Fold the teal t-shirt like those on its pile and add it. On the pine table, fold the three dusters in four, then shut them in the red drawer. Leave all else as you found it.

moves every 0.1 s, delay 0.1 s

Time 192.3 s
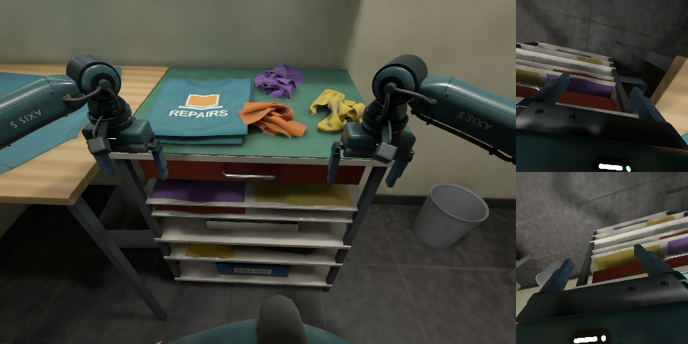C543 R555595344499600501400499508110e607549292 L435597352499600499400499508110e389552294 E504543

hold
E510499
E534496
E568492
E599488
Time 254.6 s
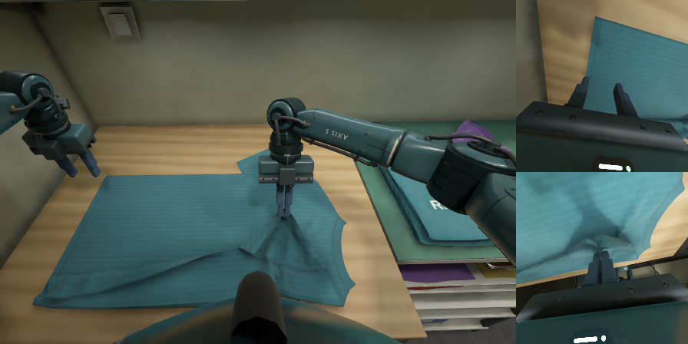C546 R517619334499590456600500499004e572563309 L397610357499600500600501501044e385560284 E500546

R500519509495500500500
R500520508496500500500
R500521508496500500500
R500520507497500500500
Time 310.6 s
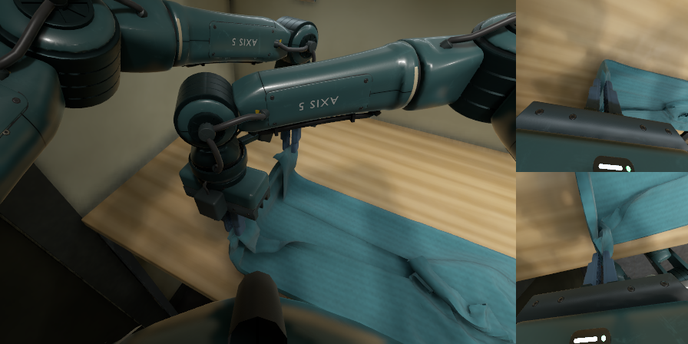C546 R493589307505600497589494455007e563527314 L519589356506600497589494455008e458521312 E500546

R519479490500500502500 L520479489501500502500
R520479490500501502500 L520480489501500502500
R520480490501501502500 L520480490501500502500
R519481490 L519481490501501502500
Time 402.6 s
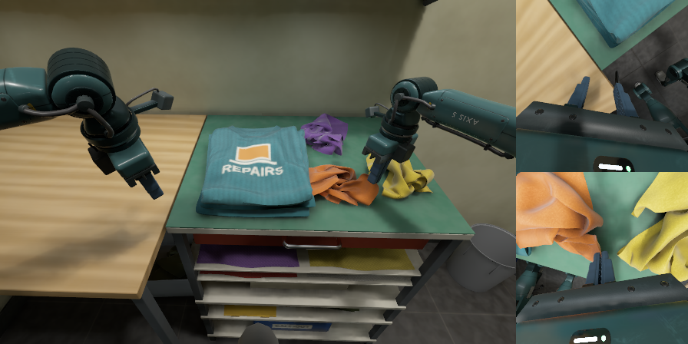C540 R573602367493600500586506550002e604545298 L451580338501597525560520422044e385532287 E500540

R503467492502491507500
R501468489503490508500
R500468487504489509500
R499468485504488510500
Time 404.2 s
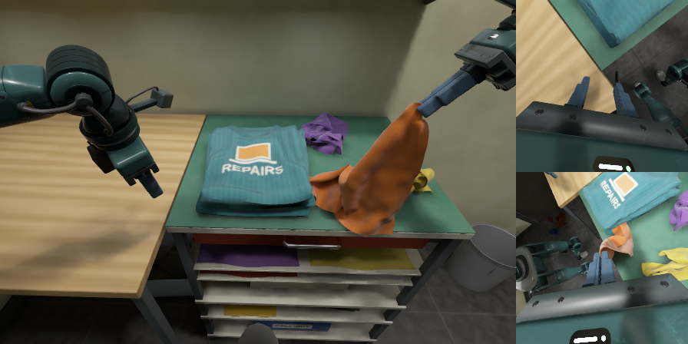C540 R566545344438578507528513595002e623534277 L451580338501597526560520422044e385532287 E500540

R477469490508490511500
R476470490508490511500
R476471491508490511500
R481478494506493508500
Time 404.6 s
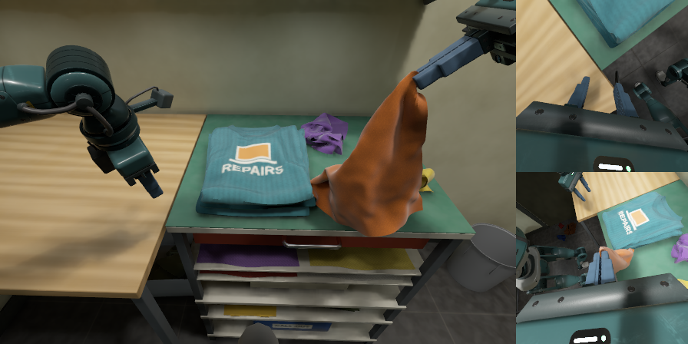C540 R556531339426567506512504599002e623534278 L451580338501597525560520422044e385532287 E500540

R488487496503496505500
R495494498
hold
hold
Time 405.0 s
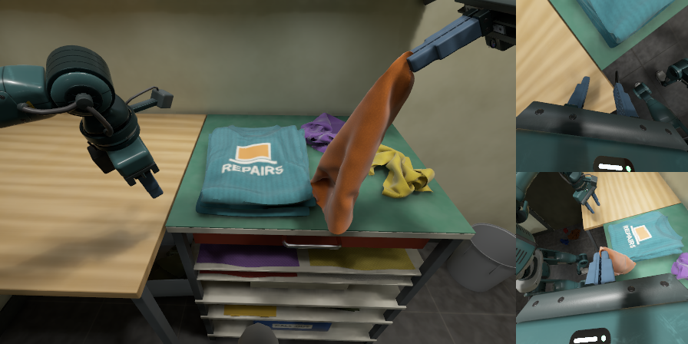C540 R551526338421562505506500600002e622533280 L451580338501597525560520422044e386532287 E500540

hold
R500500500
hold
R500498500e501495499 L500498500e500495499
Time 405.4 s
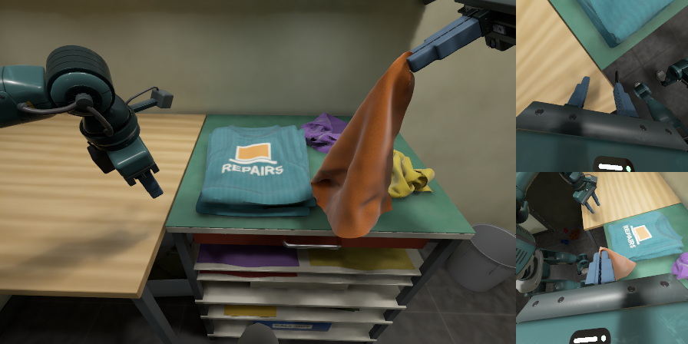C540 R551526338421562505506500600002e622533280 L451580338501597525560520422044e386532287 E500540

R500492500e501489499 L500492500e500489499
R500484500e500485500 L500485500e500485500
R500479500e499481501 L500479500e500481500
R500479500e499481501 L500478500e500481500
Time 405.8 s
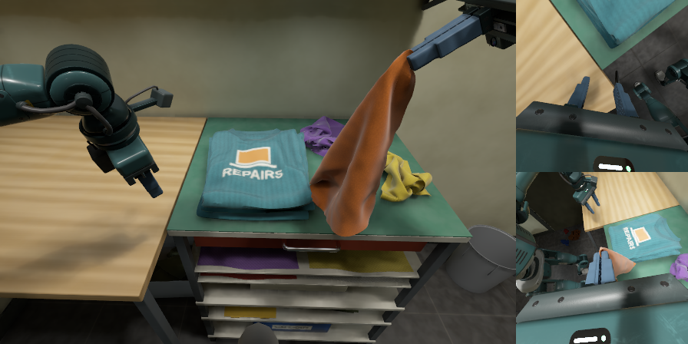C540 R551525338421562505506500600002e622534280 L451579338501597525560520422044e386532287 E500540

R500480500e500482501 L500480500e500482500
R500480500e500481500 L500480500e500481500
R500481500501499500500e500481500 L500482500e500481500
R500482500e500482500 L500482500e500482500
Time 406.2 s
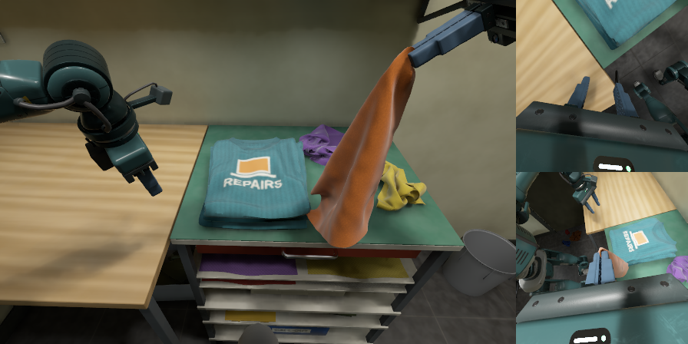C540 R551524338422562505506500600002e621533280 L451578338501597526560520422044e386532287 E500540

R500483500e500483500 L500483500e500483500
R500484500e501484499 L500484500e500484500
R500483500e501482500 L500483500e500482500
R500479500e500479500 L500479500e500479500
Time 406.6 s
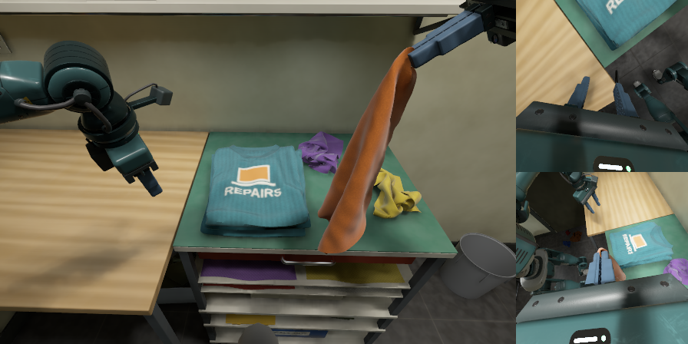C540 R551525338422562505506499600002e621533280 L451579338501597525560520422044e386532287 E500540

R500478500e500479500 L500479500e500479500
R500482500e501481499 L500482500e500480500
R500488500e502484498 L500488500e499483500
R500494500
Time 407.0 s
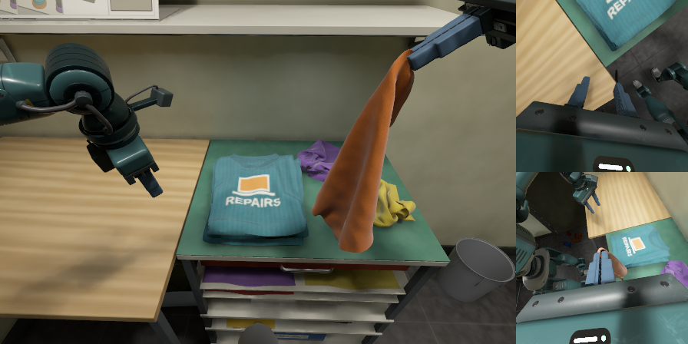C540 R551526338422562505506499600002e621534280 L451580338501597526560520422044e386533287 E500540

hold
hold
hold
L500498500
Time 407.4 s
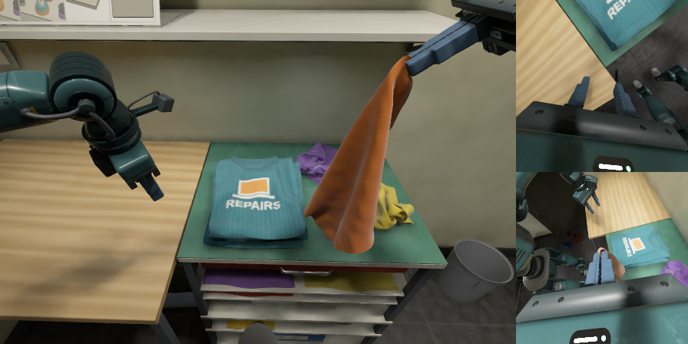C540 R551527338422562505506499600002e622534279 L451581338501597525560520422044e385533287 E500540

hold
hold
hold
hold
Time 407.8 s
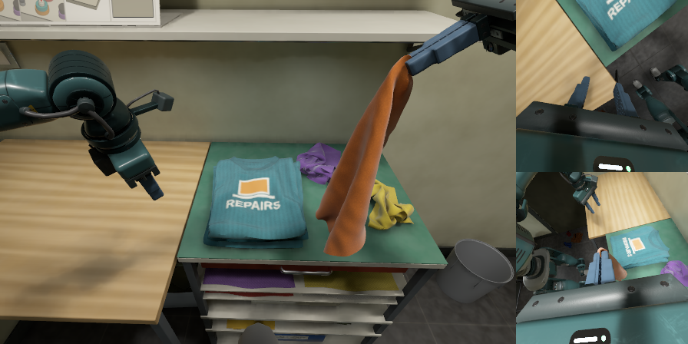C540 R551527338422562505506499600002e622534279 L451581338501597525560520422044e385533287 E500540

hold
hold
hold
hold
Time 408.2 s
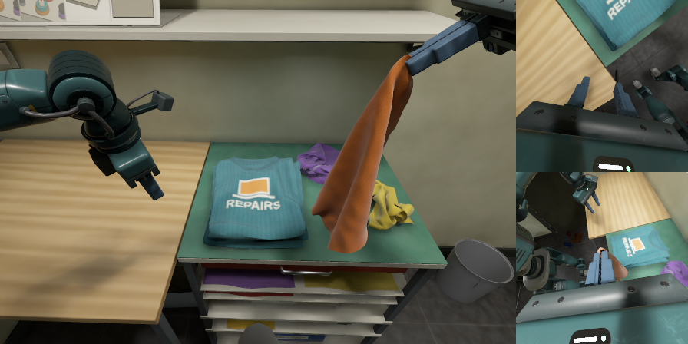C540 R551527338422562505506499600002e622534279 L451581338501597525560520422044e385533287 E500540

hold
hold
hold
hold
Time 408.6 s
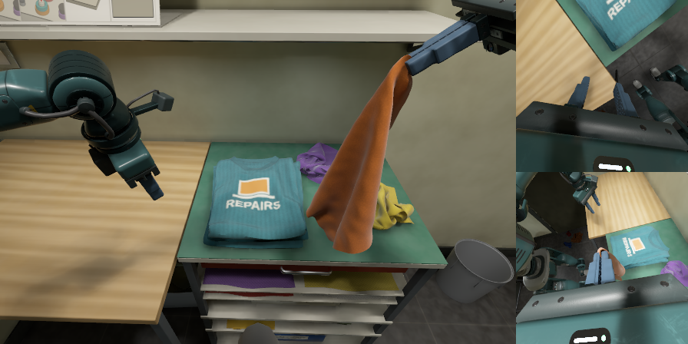C540 R551527338422562505506499600002e622534279 L451581338501597525560520422044e385533287 E500540

hold
hold
hold
hold
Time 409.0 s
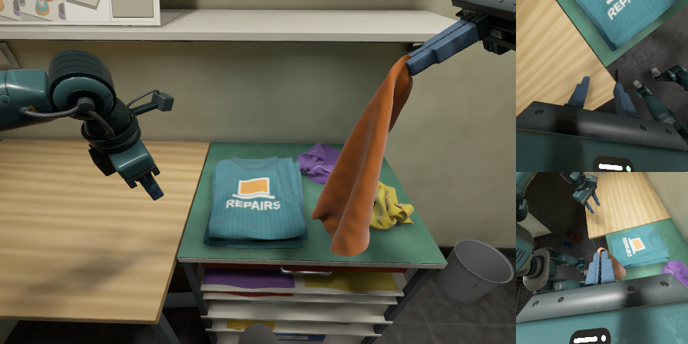C540 R551527338422562505506499600002e622534279 L451581338501597525560520422044e385533287 E500540

hold
hold
hold
hold
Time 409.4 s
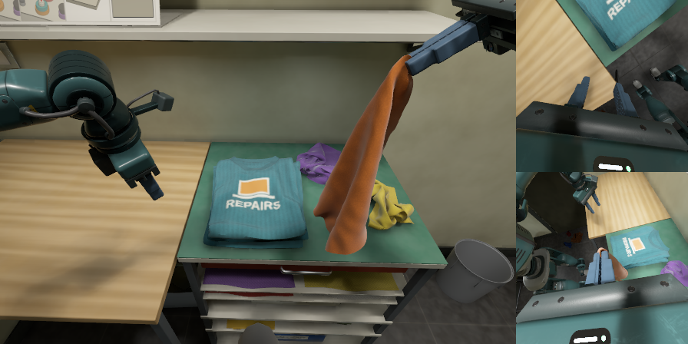C540 R551527338422562505506499600002e622534279 L451581338501597525560520422044e385533287 E500540

hold
hold
hold
hold
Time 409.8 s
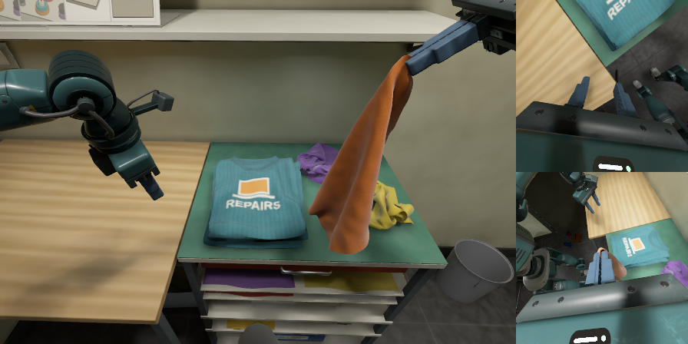C540 R551527338422562505506499600002e622534279 L451581338501597525560520422044e385533287 E500540

hold
hold
hold
hold
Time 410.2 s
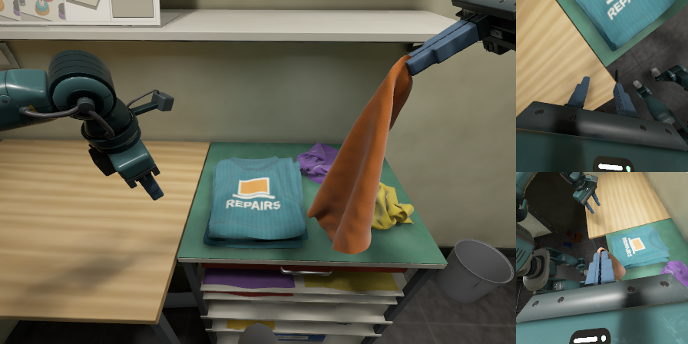C540 R551527338422562505506499600002e622534279 L451581338501597525560520422044e385533287 E500540

hold
hold
hold
hold
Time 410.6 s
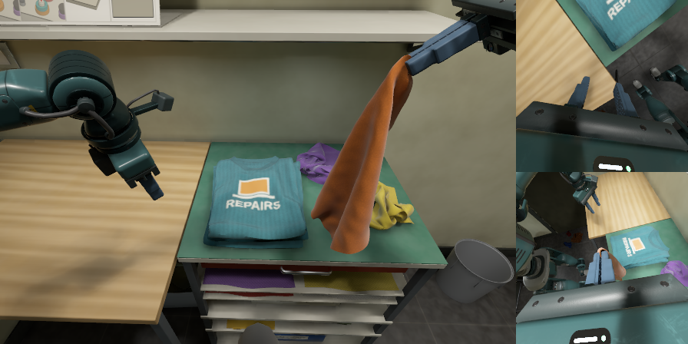C540 R551527338422562505506499600002e622534279 L451581338501597525560520422044e385533287 E500540

hold
L501501501500502498500
L503501502501504495504
L505502503501506492500
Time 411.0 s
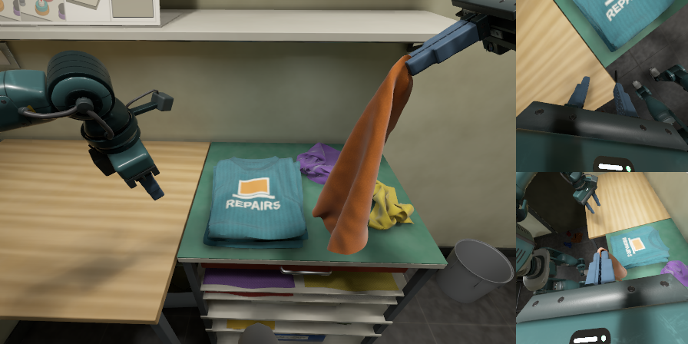C540 R551527338422562505506499600002e622534279 L451581339504597526558518421044e385533287 E500540

L507504504501509489503
L508505506501511488500
L509504505501511488504
L511504505501511487500
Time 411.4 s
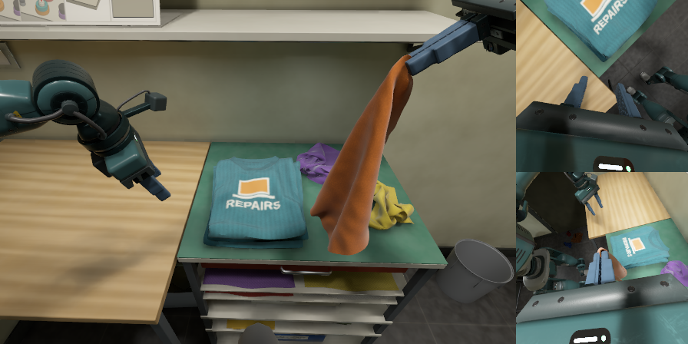C540 R551527338422562505506499600002e622534280 L455583341523594525549511413055e382536284 E500540

L512505504501511487503
L513505504502511487500
L513504504502511487503
L513505503501511488500
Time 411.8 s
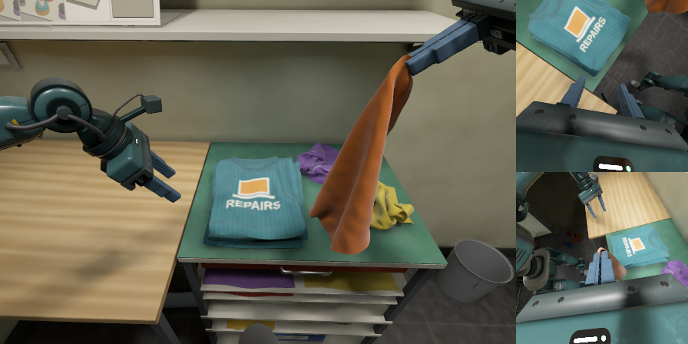C540 R551527338422562505506499600002e622534279 L460585342545587521535504406061e380541281 E500540

L514505503501511488504
L514505503502511487500
L514505503502511487500
L515505503501509487500
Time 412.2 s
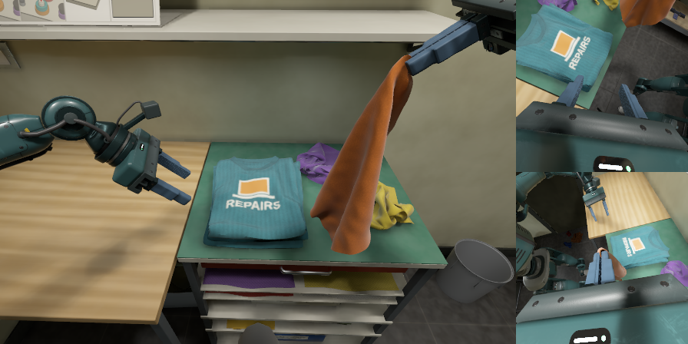C540 R551527338422562505506499600002e622534279 L466587344564576513519501402065e381547282 E500540

L516505503501507486504
L516505503501506485500
L518505503500505484500
L519505503500503483500
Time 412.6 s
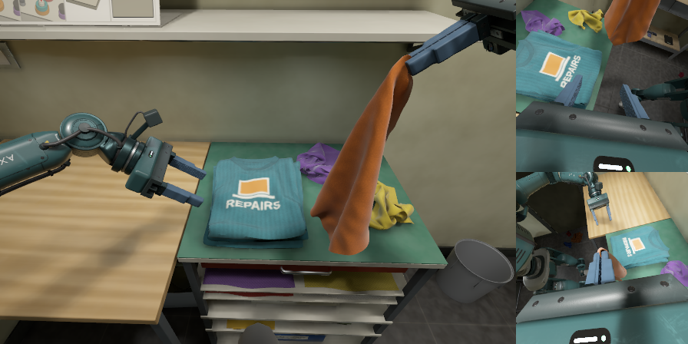C540 R551527338422562505506499600002e622534280 L474589345580560505507499400069e383554283 E500540

L520506503501503483504e509521504
L521506503501503484500
L523505502501503484500
L524505502501503483500
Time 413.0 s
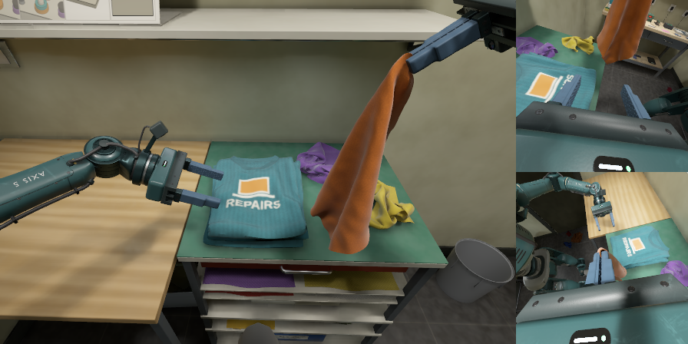C540 R551526338422562505506499600002e622534280 L483591346593537501502498400073e387563285 E500540

L524506502500504484503
L524507502500504484500
L524506502501503484500
L518505501501502488500
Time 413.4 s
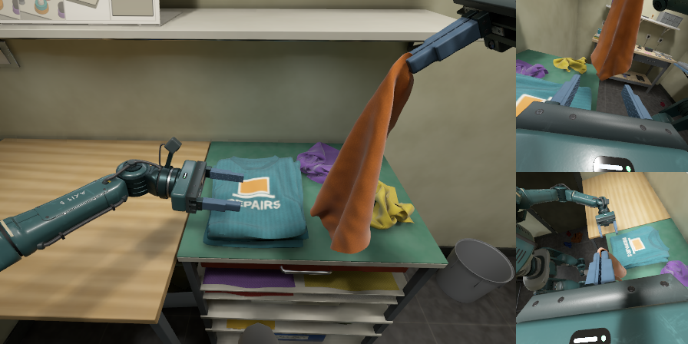C540 R551526338422562505506499600002e622534280 L494594347599512496496499400076e397576287 E500540

L511503500500501493500
hold
L501500500
hold
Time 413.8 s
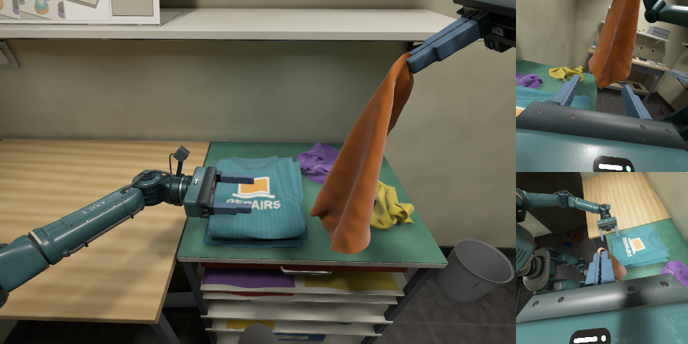C540 R551526338422562505506499600002e622534280 L498595347600503494494500400076e404583288 E500540

hold
hold
R500500499501498500500
R499500498503495499500
R499499497506490497500
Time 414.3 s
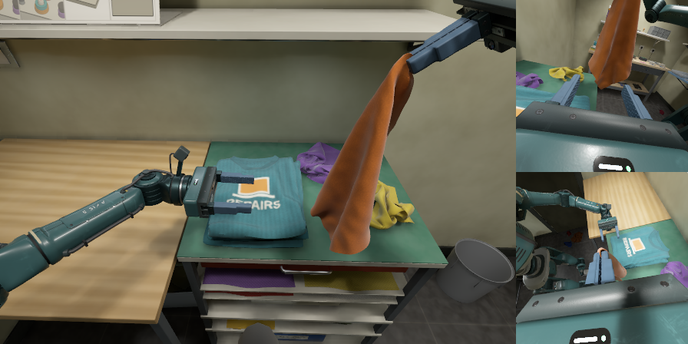C540 R551527337422562504504498600002e622534280 L498595347600503494494500400076e404582288 E500540

R499499496508487495500
R499499496509485495500
R499499496510485495500
R499499495510485495500
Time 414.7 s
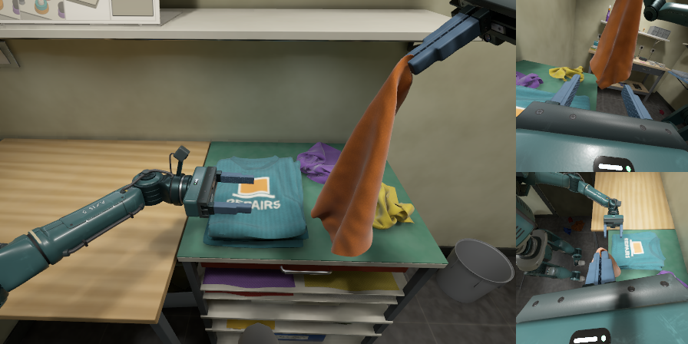C540 R551526336426567496483486598002e619533283 L498595347600503494494500400076e404582288 E500540

R499498495510485495500e493492507
R499498496509485495500e494492505
R499499496509484495500
R500500496510485495500
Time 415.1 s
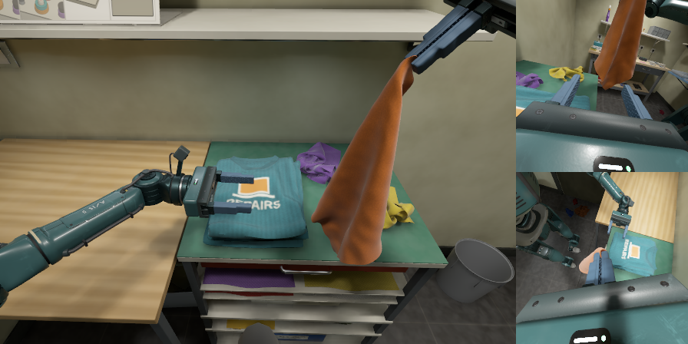C540 R551526334433574491460475588002e616530286 L498595348600503494494500400076e404583288 E500540

R500500496510485495500
R499499496509485495500
R499498497509485495500
R500499497509485495500e495489502
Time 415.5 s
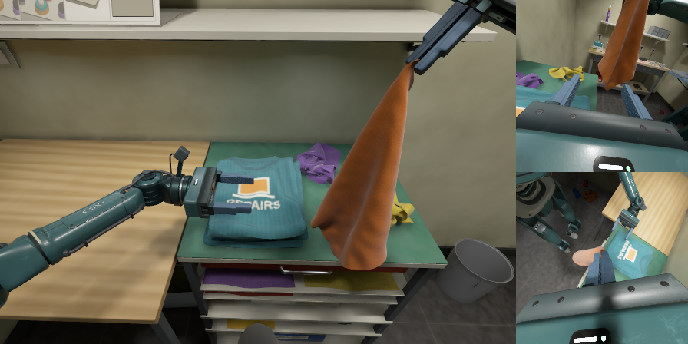C540 R550526332442580487438467571002e613528289 L498595347600503494494500400076e404583288 E500540

R500499497510485495500e499483496
R500498497510485495500e498484497
R500498497510485495500e498485497
R500500497509485495500e498486497
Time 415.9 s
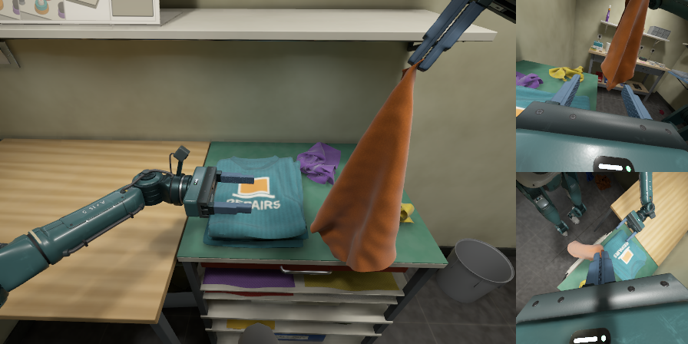C540 R550525331452587487421463550002e611522289 L498595347600503494494500400076e404582288 E500540

R500499497509485495500e498485496
R500499497510485495500e498485496
R500498498510485495500e498486495
R500498498509485495500
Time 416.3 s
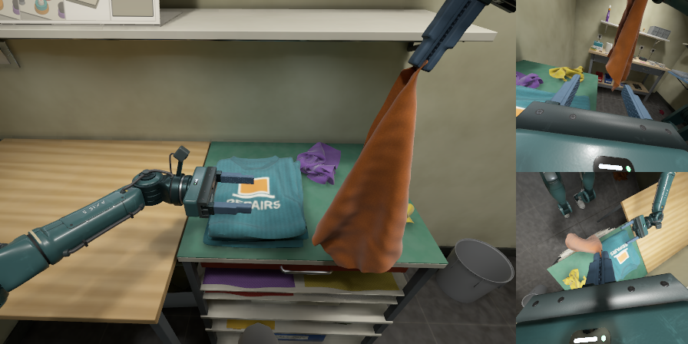C540 R550525330461592490410465524002e610516287 L498595347600503494494500400076e404582288 E500540

R500499498509486495500e498490497
R500499498510486495500e500488494
R500498498510485495500
R499498498509485495500
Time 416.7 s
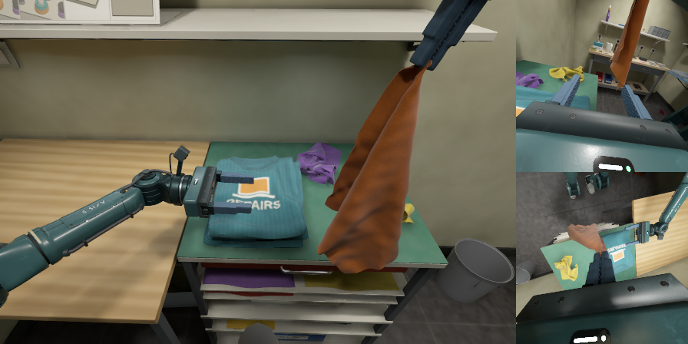C540 R550524329471596497404470498002e610511285 L498595348600503494494500400076e404582288 E500540

R499498499509485495500
R499498499509485495500
R499498498509485495500
R500499498507489496500
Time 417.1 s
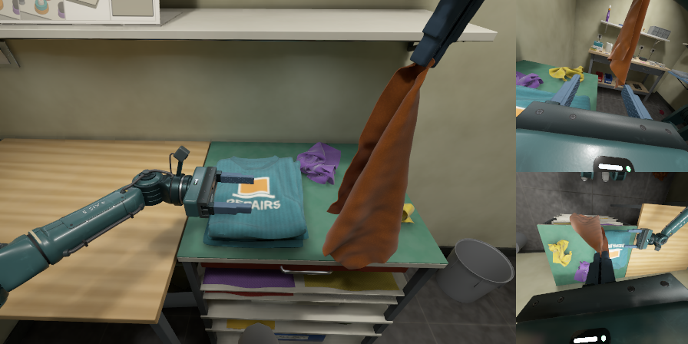C540 R550523328478597505406480472002e609510286 L498595347600503494494500400076e404582288 E500540

R500499499504494498500
hold
R500500500500499500500
hold
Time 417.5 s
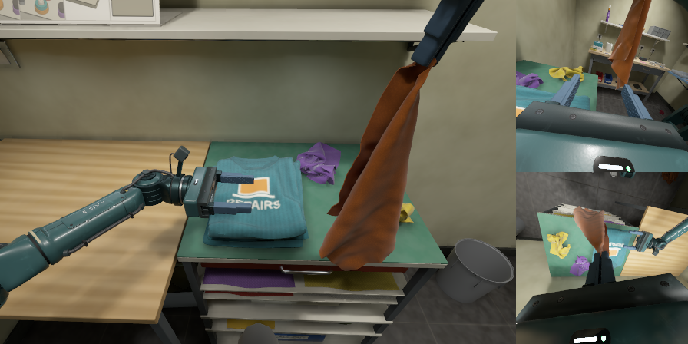C540 R550523328480598508408485463002e609510285 L498595347600503494494500400076e404582288 E500540

hold
hold
hold
hold
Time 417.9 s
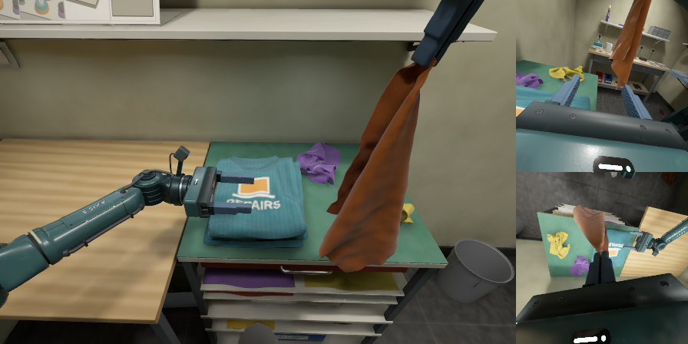C540 R550523328480598508408485463002e609510285 L498595347600503494494500400076e404582288 E500540

hold
hold
hold
hold
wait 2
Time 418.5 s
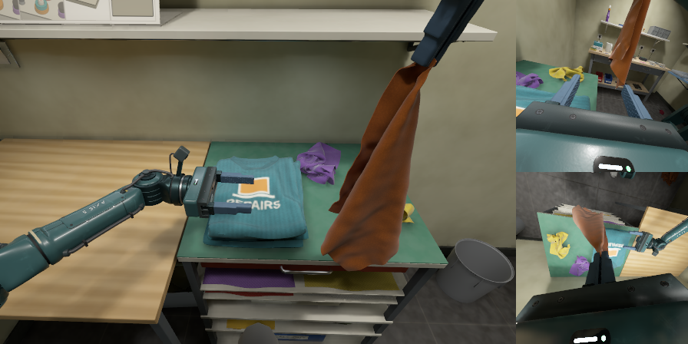C540 R550523328480598508408485463002e609510285 L498595347600503494494500400076e404582288 E500540

hold
hold
hold
hold
